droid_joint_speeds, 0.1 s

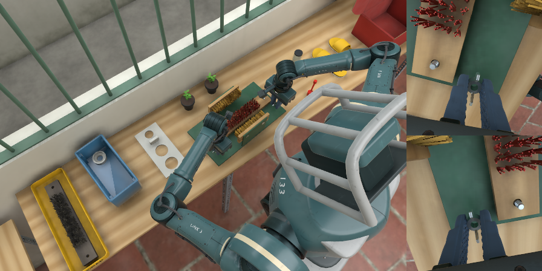R joints 40 76 -59 121 -109 79 -38, 343 -336 44, 1 1 -100, 99 -15 1, 16. L joints 65 9 -83 91 -114 93 -16, 400 -37 46, -1 -1 -100, -99 11 1, 16. Torso joints 417. Base. Camera 94 335 1166, 31 -31 -90, -77 -64 -4

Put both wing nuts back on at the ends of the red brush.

[0.17, -0.28, 0.08, -0.46, 0.05, 0.20, -0.18, 1.00, 0.15, -0.14, 0.04, -0.53, 0.10, -0.08, -0.57, 1.00, 0.001, 0.000, 0.000, 0.00]
